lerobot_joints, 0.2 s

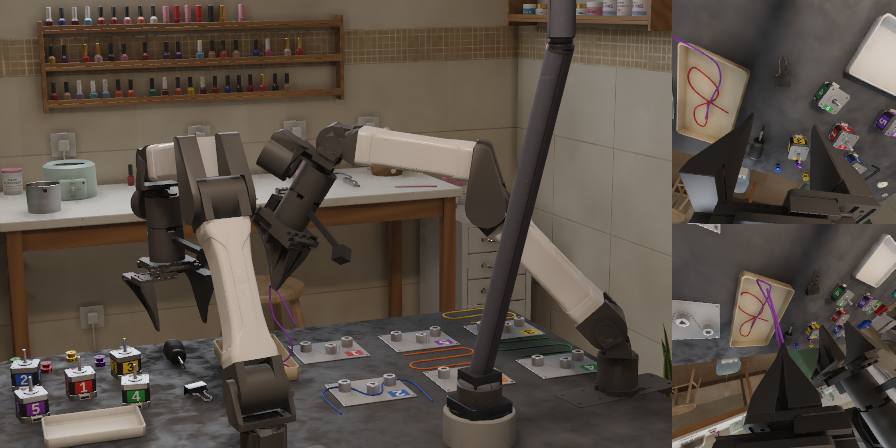R joints 52 44 38 66 88 30, 370 138 961, 30 44 -85, -42 86 29, 0. L joints 1 27 72 83 89 2, 399 293 917, -3 -1 -100, -3 100 -1, 75. Camera -1192 821 1405, 87 -44 -20, -45 -89 -2
{"right_j1.pos": 51.7, "right_j2.pos": 44.2, "right_j3.pos": 37.7, "right_j4.pos": 65.9, "right_j5.pos": 88.1, "right_j6.pos": 30.3, "right_grip.pos": 0, "left_j1.pos": 0.7, "left_j2.pos": 26.9, "left_j3.pos": 72.5, "left_j4.pos": 82.5, "left_j5.pos": 89.4, "left_j6.pos": 2.1, "left_grip.pos": 100}

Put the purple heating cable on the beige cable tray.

{"right_j1.pos": 49.1, "right_j2.pos": 47.9, "right_j3.pos": 37.7, "right_j4.pos": 64.8, "right_j5.pos": 88.0, "right_j6.pos": 35.8, "right_grip.pos": 0, "left_j1.pos": 0.7, "left_j2.pos": 26.9, "left_j3.pos": 72.5, "left_j4.pos": 82.5, "left_j5.pos": 89.4, "left_j6.pos": 2.1, "left_grip.pos": 100}
